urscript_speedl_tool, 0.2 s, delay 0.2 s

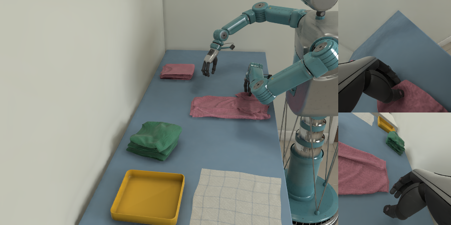R 202 835 1809, 0 100 -1, -72 0 -69, 30, tips 15 24 124, 21 69 125, 4 69 125. L 425 949 1765, 0 100 -1, 10 -1 -99, 14, tips 15 -32 125, 21 -62 125, 4 -61 125. Base. Camera 966, -2 52 86, 100 4 0

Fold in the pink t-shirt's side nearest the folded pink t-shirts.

speedl(in_tool([0.000, 0.000, 0.000, 0.00, 0.00, 0.00]), a=5) # right
rq_move(176) # right
set_thumb([0.000, 0.000, 0.000]) # right
set_index([0.000, 0.000, 0.000]) # right
set_middle([0.000, 0.000, 0.000]) # right
speedl(in_tool([0.000, 0.000, 0.000, 0.00, 0.00, 0.00]), a=5) # left
rq_move(255) # left
set_thumb([0.001, -0.014, 0.000]) # left
set_index([0.000, 0.014, 0.001]) # left
set_middle([0.000, 0.015, 0.000]) # left
set_base([0.000, 0.000, 0.00])
